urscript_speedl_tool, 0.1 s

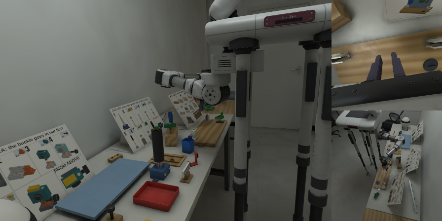R 227 350 1456, -18 98 7, 35 0 94, 22. Base. Camera 517, -2 23 97, 100 7 0

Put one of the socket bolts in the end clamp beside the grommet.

speedl(in_tool([0.090, -0.252, -0.016, 0.04, -0.10, -0.10]), a=5)
rq_move(203)
set_base([0.000, 0.000, 0.00])
